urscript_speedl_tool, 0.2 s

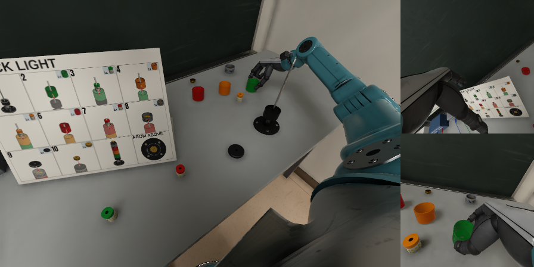R 232 384 632, -49 86 -13, -27 0 96, 29, tips 15 16 124, 16 76 125, 6 44 70. L -153 -82 230, 0 100 0, 61 0 -79, 96, tips 15 12 123, 21 -106 124, 4 -106 125. Base. Camera 418, 0 75 66, 100 0 0

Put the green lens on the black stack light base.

speedl(in_tool([0.021, -0.005, -0.033, 0.00, 0.00, 0.00]), a=5) # right
rq_move(216) # right
set_thumb([0.000, 0.000, 0.000]) # right
set_index([-0.003, -0.005, -0.002]) # right
set_middle([0.000, 0.000, -0.008]) # right
speedl(in_tool([0.000, 0.000, 0.000, 0.00, 0.00, 0.00]), a=5) # left
rq_move(0) # left
set_thumb([0.000, 0.000, 0.000]) # left
set_index([0.000, 0.000, 0.000]) # left
set_middle([0.000, 0.000, 0.000]) # left
set_base([0.000, 0.000, 0.00])
